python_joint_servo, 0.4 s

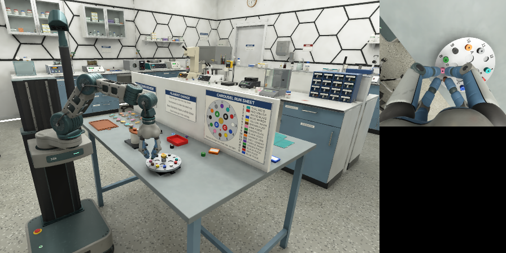R joints -26 -11 33 77 1 70 20, 575 344 927, 0 0 -100, 96 27 0, 20, tips 0 -19 157, 19 0 157, 0 20 157, -19 0 157. Torso joints 539. Base. Camera 1441 -122 1407, -73 60 -33, 63 78 2
arm.servo_j([-0.455, -0.185, 0.576, 1.338, 0.009, 1.224, 0.355])
arm.gripper.move(0.020)
arm.move_thumb(0.000, -0.019, 0.157)
arm.move_index(0.019, 0.000, 0.157)
arm.move_middle(0.000, 0.020, 0.157)
arm.move_ring(-0.019, 0.000, 0.157)
torso.move(0.539)
base.move(0.000, 0.000, 0.000)

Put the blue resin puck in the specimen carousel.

arm.servo_j([-0.456, -0.184, 0.575, 1.330, 0.010, 1.234, 0.355])
arm.gripper.move(0.028)
arm.move_thumb(0.000, -0.026, 0.159)
arm.move_index(0.028, 0.000, 0.160)
arm.move_middle(0.000, 0.026, 0.160)
arm.move_ring(-0.027, 0.000, 0.160)
